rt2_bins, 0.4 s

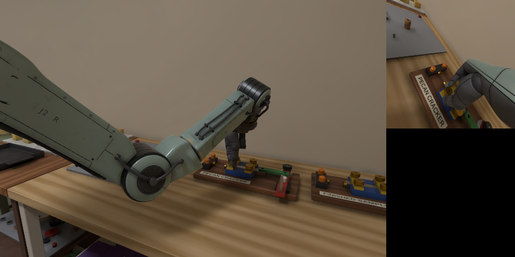R 696 -227 73, 0 0 -100, 87 49 0, 16, tips 20 32 149, 20 80 150, 8 53 82, -13 49 75. Base. Camera -17 -432 362, 87 43 -24, 44 -90 0

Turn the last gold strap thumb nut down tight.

0 119 141 126 128 128 128 220 128 128 128 128 128 128 127 128 130 128 128 130 128 128 128
